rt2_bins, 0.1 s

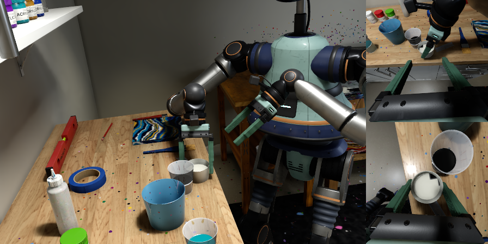R 491 -129 30, 33 19 -92, 51 -86 0, 74. L 397 -53 124, 58 -52 -62, -67 -74 -1, 80. Camera 1180 423 578, -70 -59 -40, -61 78 -9

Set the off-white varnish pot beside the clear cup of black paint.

0 128 128 128 128 129 128 26 128 128 128 128 128 128 0
